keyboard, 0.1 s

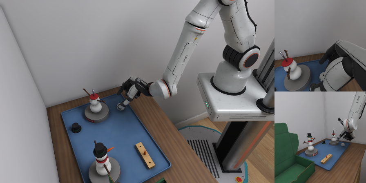R -80 703 724, -69 72 -8, -12 0 99, 50, tips 22 14 177, 22 110 178, 9 62 106, -14 57 94, -30 56 85. Base. Camera 814, 1 67 74, 100 -1 0

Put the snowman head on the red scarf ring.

> d9 f8 w7 j2 x11 thumb 0 3 0 index 0 -4 0
